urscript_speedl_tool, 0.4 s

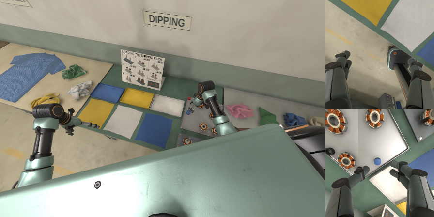R 242 711 397, 0 100 0, -77 0 -64, 46, tips 0 -32 145, 12 31 147, -12 31 147. L -477 641 208, 0 100 0, 97 0 23, 126, tips 0 75 145, 12 -74 147, -12 -74 147. Base. Camera 873, 0 88 48, 100 0 0

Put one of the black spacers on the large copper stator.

speedl(in_tool([-0.108, -0.160, 0.050, -0.01, -0.01, -0.40]), a=5) # right
rq_move(162) # right
set_thumb([0.000, 0.000, 0.000]) # right
set_index([0.000, 0.000, 0.000]) # right
set_middle([0.000, 0.000, 0.000]) # right
speedl(in_tool([0.000, 0.000, 0.000, 0.00, 0.00, 0.00]), a=5) # left
rq_move(0) # left
set_thumb([0.000, 0.000, 0.000]) # left
set_index([0.000, 0.000, 0.000]) # left
set_middle([0.000, 0.000, 0.000]) # left
set_base([0.000, 0.000, 0.000])
